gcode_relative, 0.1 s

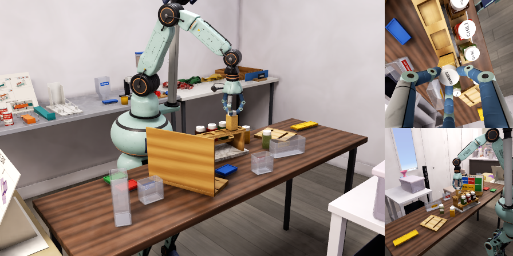R 384 223 1018, -1 1 -100, -53 85 1, 34, tips 0 -25 146, 22 13 146, -21 12 146. Base. Camera 1535 -922 1470, -75 59 -31, 62 78 -2

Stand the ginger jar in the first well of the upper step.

G91 G1 X0.0 Y-0.3 Z-2.3 A0.0 B0.0 C0.0 S19.3
